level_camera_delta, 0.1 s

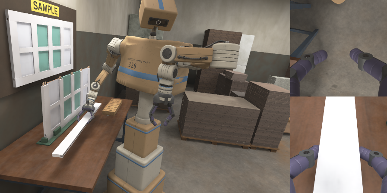R -373 617 1198, -4 61 -79, -100 -2 3, 47, tips 0 -31 145, 0 32 146. L 109 356 755, 0 100 0, 99 0 17, 32, tips 0 24 146, 0 -24 146. Base. Camera 1453, 3 30 95, 99 -11 0

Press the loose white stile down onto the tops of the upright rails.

R516490474496491511485t500535486i500451475 L500500500500500500499 B500500500
